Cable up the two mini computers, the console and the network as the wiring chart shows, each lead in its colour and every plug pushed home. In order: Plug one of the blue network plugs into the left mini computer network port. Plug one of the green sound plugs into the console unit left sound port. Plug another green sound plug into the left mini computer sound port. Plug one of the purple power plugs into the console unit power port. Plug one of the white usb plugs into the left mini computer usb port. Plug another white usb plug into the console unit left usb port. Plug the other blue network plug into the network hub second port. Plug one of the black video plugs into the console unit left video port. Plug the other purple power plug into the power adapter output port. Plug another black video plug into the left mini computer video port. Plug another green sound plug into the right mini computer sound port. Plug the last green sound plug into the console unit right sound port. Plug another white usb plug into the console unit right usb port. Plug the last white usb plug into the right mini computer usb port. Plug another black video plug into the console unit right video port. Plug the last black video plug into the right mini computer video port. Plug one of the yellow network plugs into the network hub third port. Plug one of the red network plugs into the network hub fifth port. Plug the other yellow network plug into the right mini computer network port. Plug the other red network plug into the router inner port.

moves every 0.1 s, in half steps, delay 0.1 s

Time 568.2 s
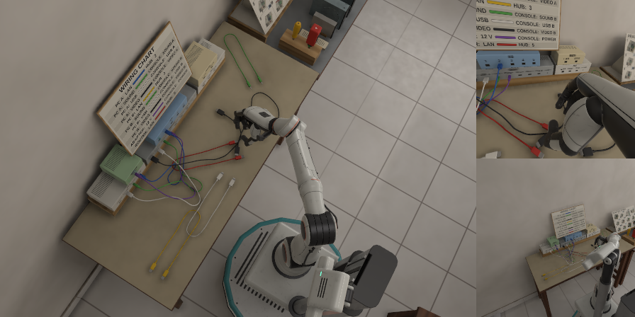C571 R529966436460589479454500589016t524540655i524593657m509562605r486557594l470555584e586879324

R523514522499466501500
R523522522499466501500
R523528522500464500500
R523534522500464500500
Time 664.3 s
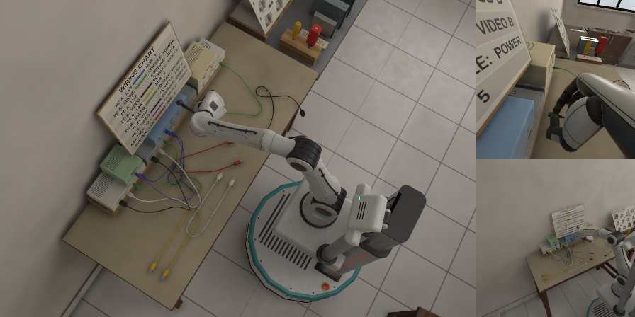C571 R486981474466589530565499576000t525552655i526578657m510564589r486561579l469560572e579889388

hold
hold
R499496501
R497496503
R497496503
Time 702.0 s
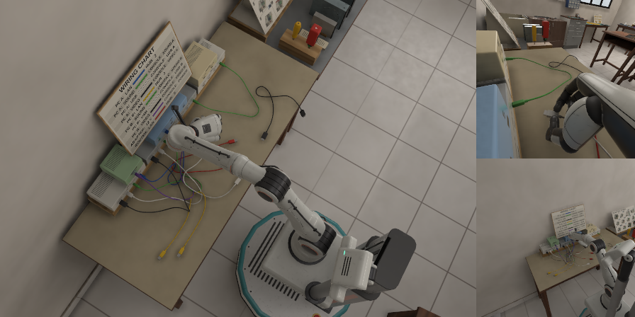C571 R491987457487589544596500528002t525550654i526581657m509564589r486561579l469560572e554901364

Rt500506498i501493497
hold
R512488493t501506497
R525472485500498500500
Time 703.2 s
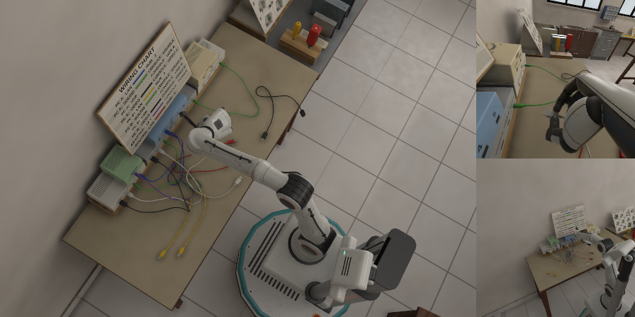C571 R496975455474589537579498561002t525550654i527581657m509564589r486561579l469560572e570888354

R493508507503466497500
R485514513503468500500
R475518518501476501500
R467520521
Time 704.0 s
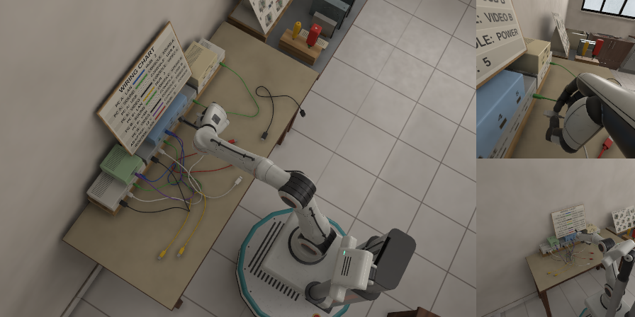C571 R489981460467589530560496580002t525550654i526581657m509564589r486561579l469560572e572888355

Rt501506498i501493497
R492498503
R482498508
R474498514500498500500
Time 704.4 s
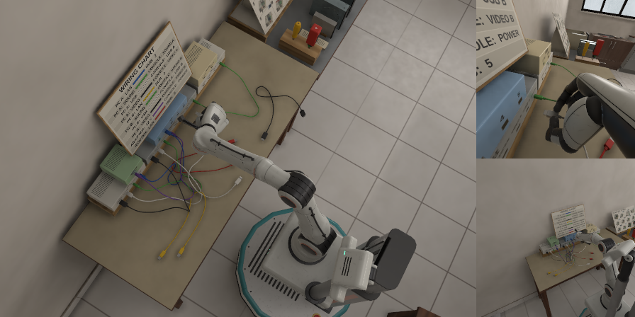C571 R487980460466589530560496580002t525549655i526581657m509564588r486561579l469560572e572888356

R474498516t501508497i501492496
R475498515t501510496i502491495
R479498513t501511495i502489494
R486498509t501512494i502488493
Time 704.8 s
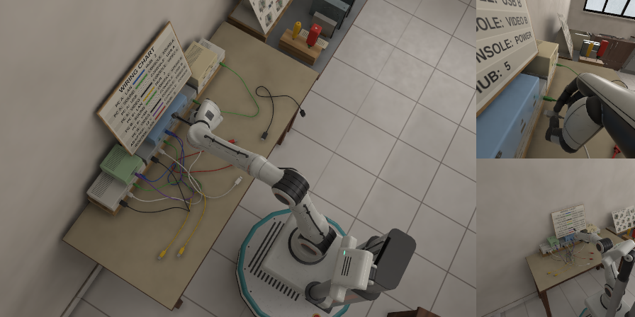C571 R481981464466589530560496580002t525550655i526581657m509564588r486561579l469560572e567891359

R493498504t501514494i502486492
R496496502t501511495i502489494
Rt500506497i501493496
hold
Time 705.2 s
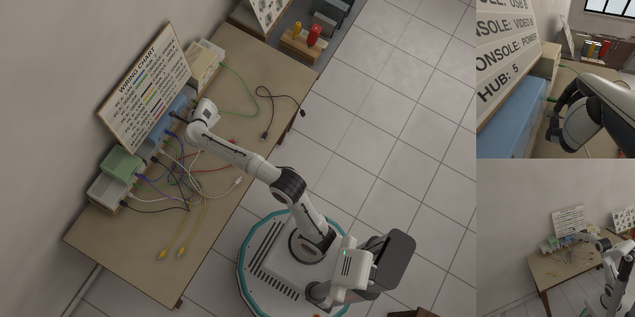C571 R479980465466589530559496580002t525549655i526581657m509564588r486561579l469560572e565892360

hold
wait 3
R503500500
R499500501
R496500502
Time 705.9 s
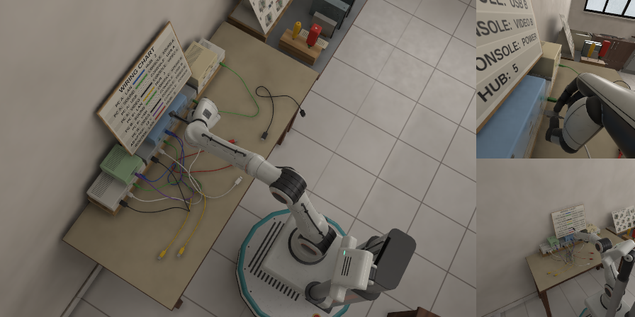C571 R479981465466589530559496580002t525549654i526581657m509564588r486561579l469560572e565892360

R494498503
R496496504
Rt501507497
R499498501t502509497i502492496m500500501
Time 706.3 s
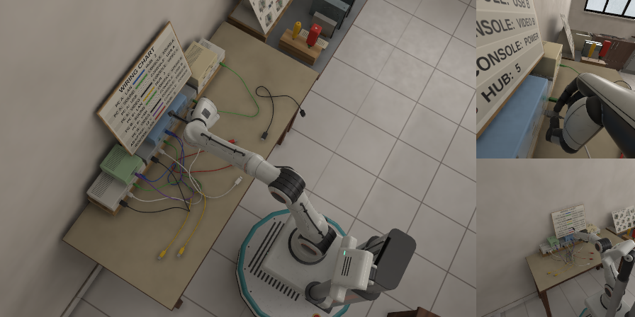C571 R479981465466589530559496580002t524549654i526581656m509564588r486561579l469560572e564893361

Rt502510496i502490495
Rt502512495i502489494
Rt502513495i502487493
Rt503515494i503486492
R499498501t503518492i503483490
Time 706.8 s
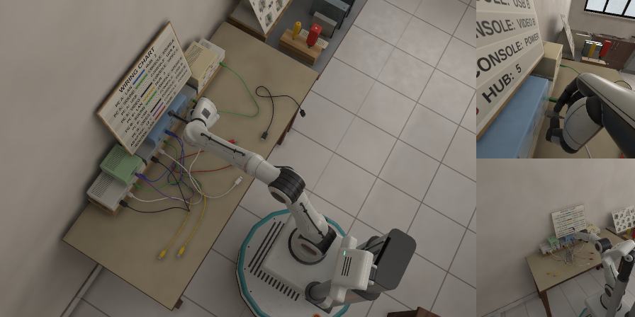C571 R478981466466589530559496580002t524549654i526581656m509564589r486561579l469560572e564893361

R493498504499498499500t505527486i506475484r500500501l501500501
R488498507t505529484i506473482
R486498509501502499500t505530484i506472481r499500500
R486498509503504497500t506530484l500500499
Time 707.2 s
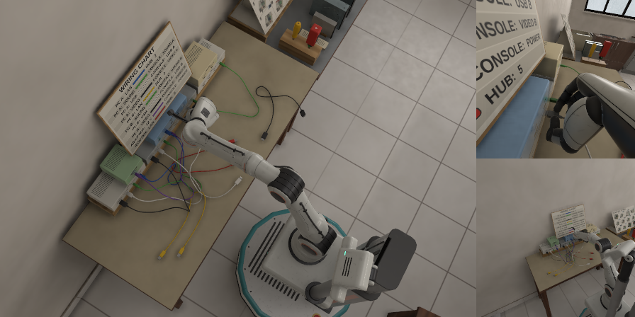C571 R478980466467590530560496580002t523550654i526581657m509564589r486561580l469560573e564894361

R486500509504504496500t505530483
R488502507504506496500
R488502507504506498500
R488502507503506500500
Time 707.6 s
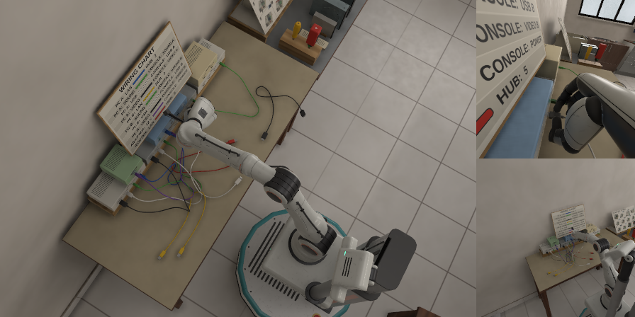C571 R477980467471589534563492577001t519551653i526581657m509564589r485561580l468560572e561896362

R490502507503506497500
R490502507503506497500
R490502507
hold
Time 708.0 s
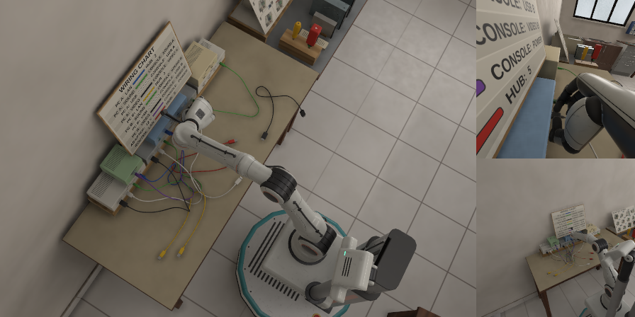C571 R476980467473589537567490574001t519551653i526581657m509564589r485561580l468560572e558898363

hold
R492502509
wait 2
R499500501500500500500t505515493i502484491
R499502501t501500500i500499500
Rt500499500i501501500
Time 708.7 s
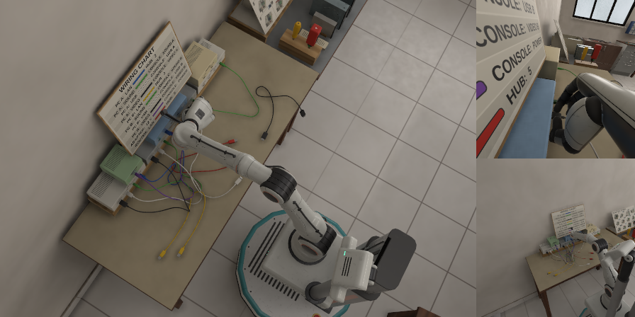C571 R476980467473589537567490574001t518551653i526581657m509564589r485561580l468560572e558898363

Rt500498500i500502500
R503502497t500498500i500503500
R510496493t501497500i500503500
R523478481499502499500t503494501i499507500m500499506r500499502l501498504
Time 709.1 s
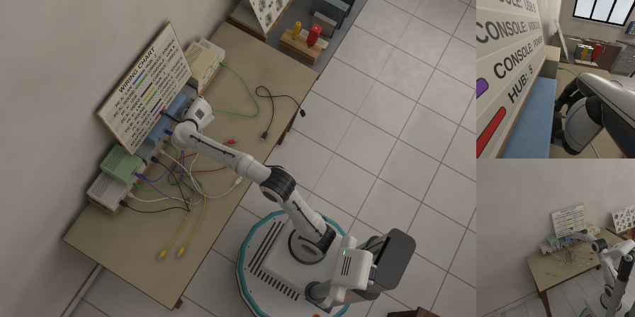C571 R476981467473589537567490574005t518548653i526584657m509564589r485561580l468560572e558898363

R537460469496504499500t504497501m500499508r501497509
R552456447490512496500t504499501i499503500m500500508l501497508
R561468432486518492500t503499500m500500508r500499504l500499505
R563478422481522491500t502498500i499501499m500499507r500500503l500500504
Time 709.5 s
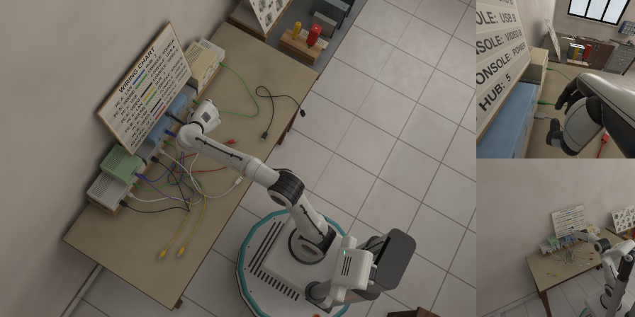C571 R485973459477591534571492570011t522544654i525590657m509563598r486558588l469556579e564893358

R565484419478524491500m500500503r500500503l501500502
R567486417477524492500m500500502l501500502
R565486416477524492500m500500502r500500503l501500502
R555488412479524494500r500500503l500500502
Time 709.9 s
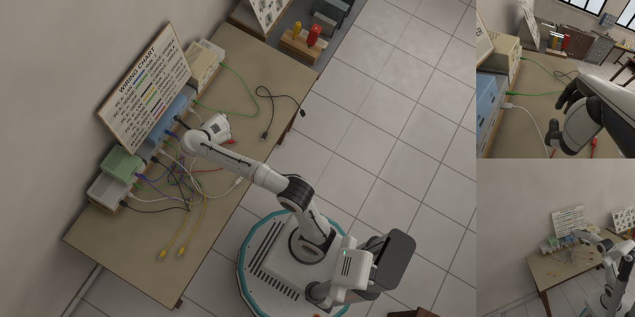C571 R499970441486596524581497558013t524543654i524591656m509562604r486558591l470556582e571887352

R541492407481524494500
R522498400484522493500l500499501
R505504395487522493500l501499501
R494508393489522495500
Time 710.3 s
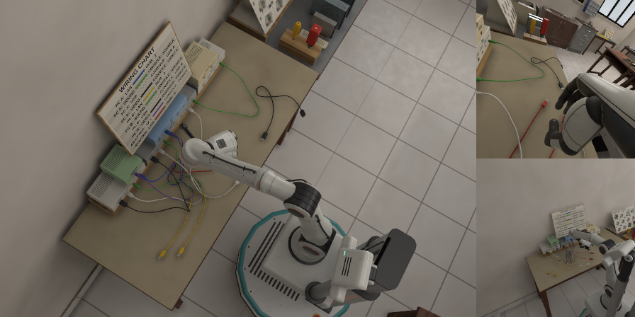C571 R507969420492598516590500544013t524542654i524591656m509562605r486557594l469556584e575885347

R488508393490520496500
R485508396490520496500
R485508393490520496500
R487510394489520498500
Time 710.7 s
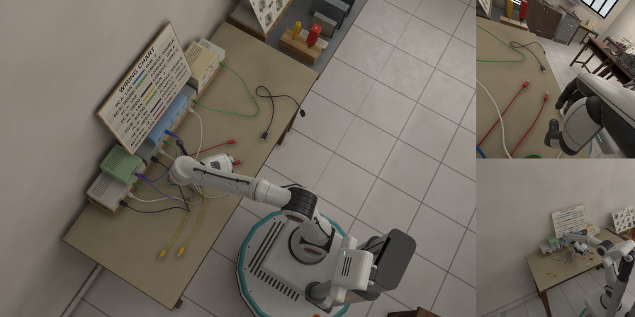C571 R504970396497599511596500529013t524542654i524591656m509562605r486557594l470555585e573885343

R488508396490520499500
R485508396490520499500
R487508394490520499500
R487508394490520499500
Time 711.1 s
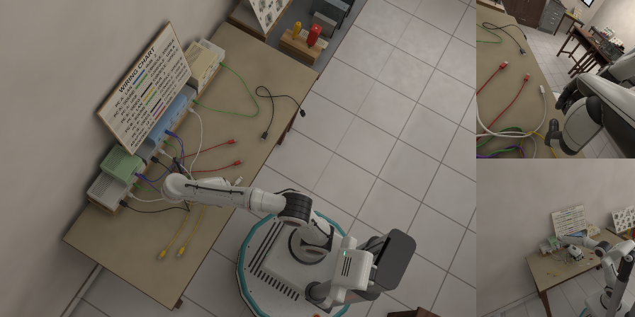C571 R501972373499600507599500515013t524542654i524591656m509562605r486557594l470555585e569886340

R484508394490520499500
R477510396492524500500
R468514399493528502500
R456518409494532500500
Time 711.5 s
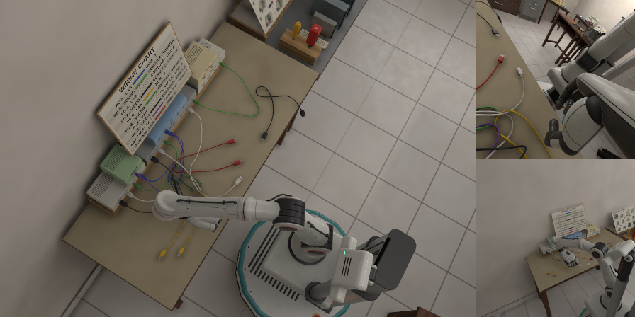C571 R497975350501600503600499498013t524542654i524591656m509562605r486557594l470555585e565888336

R448520424497536500500
R443522430499538501500
R443522432497538503500
R443524432497538503500
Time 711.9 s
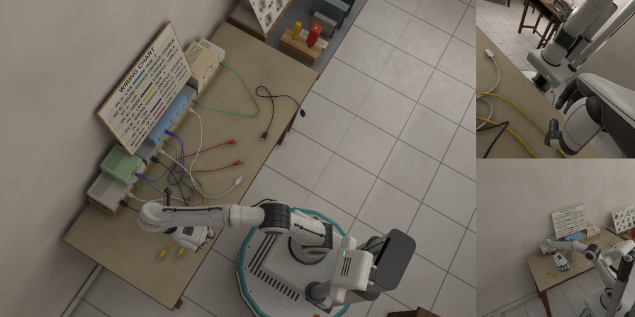C571 R485980333502600503596499471013t524542654i524591656m509562605r486557594l470555585e554894334

R444526437500536503500
R456530450500528503500
R471532467499520504500
R487520485
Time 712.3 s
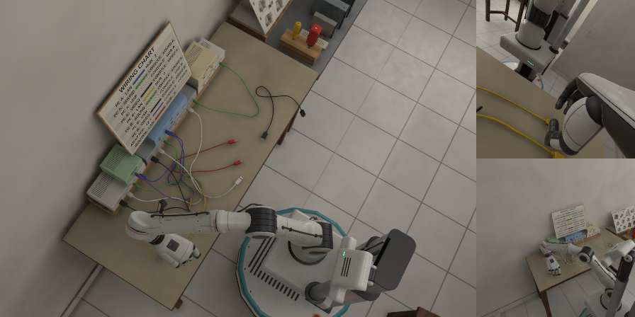C571 R475986321504600504586499449013t524542654i524591656m509562605r486557594l470555585e543902332

R498504496496502504500
hold
hold
R502516507
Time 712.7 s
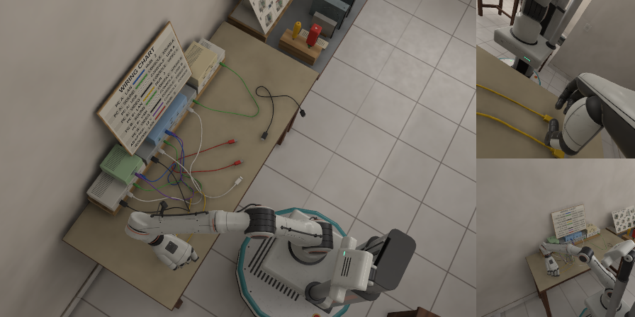C571 R474988319503600503585499447013t524542654i524591656m509562605r486557594l470555585e542903332

R505532513500498503500
R506536511499496501500
R506526505499498501500
R503514503
